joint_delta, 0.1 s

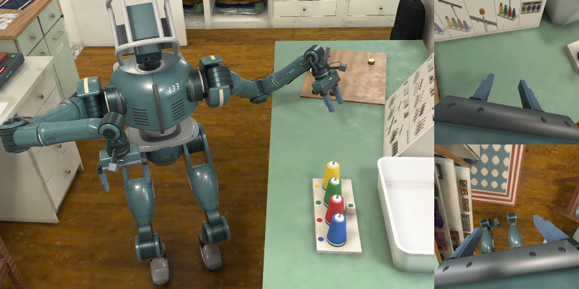R joints 111 41 -89 111 -70 98 -108, 392 -140 210, 0 0 -100, 0 -100 0, 110. L joints 140 146 -84 114 -116 105 -10, 108 657 120, 41 30 -86, 58 -81 -1, 53. Torso joints 308. Base. Camera 1462 -51 1168, -76 14 -63, 23 97 -7

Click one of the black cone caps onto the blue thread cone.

R500501500501500500500500 L571502568422450568333500 B500500500
